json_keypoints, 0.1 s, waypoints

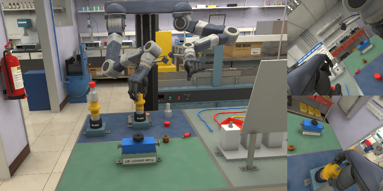R 535 -132 153, 0 0 -100, 61 -79 0, 39, tips 15 20 124, 24 74 125, 6 74 125, -10 41 64, -22 40 57. L 491 127 212, 51 -10 -85, -84 17 -52, 34, tips 15 -13 109, 15 -81 110, 6 -43 74, -10 -40 66, -22 -39 59. Base. Camera 1572 -254 488, -94 13 -30, 14 99 -3
{"right": {"points": [535.1, -131.6, 272.8, 517.5, -108.6, 152.7, 553.2, -155.1, 152.8], "thumb": [14.5, 19.9, 124.1], "index": [24.1, 73.6, 125.5], "middle": [6.2, 73.5, 125.3], "ring": [-10.2, 41.3, 63.7], "little": [-21.9, 40.0, 57.0]}, "left": {"points": [430.1, 139.3, 314.0, 468.7, 131.9, 197.4, 514.1, 122.8, 225.7], "thumb": [15.2, -12.8, 109.2], "index": [15.1, -80.8, 110.3], "middle": [6.4, -43.4, 74.3], "ring": [-10.0, -39.9, 66.1], "little": [-21.7, -38.7, 59.2]}, "base": [0.0, 0.0, 0.000]}

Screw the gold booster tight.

{"right": {"points": [535.5, -132.5, 273.4, 515.4, -111.7, 153.3, 556.2, -153.8, 153.5], "thumb": [14.6, 20.3, 124.1], "index": [24.1, 72.7, 125.5], "middle": [5.2, 72.7, 125.2], "ring": [-10.3, 40.6, 63.8], "little": [-21.5, 39.9, 57.8]}, "left": {"points": [430.0, 139.7, 314.5, 468.9, 131.9, 198.1, 514.4, 122.3, 226.7], "thumb": [15.2, -12.7, 109.3], "index": [14.9, -80.9, 110.3], "middle": [6.4, -43.4, 74.4], "ring": [-10.0, -39.8, 66.1], "little": [-21.5, -38.8, 59.3]}, "base": [-0.2, -0.6, 0.000]}
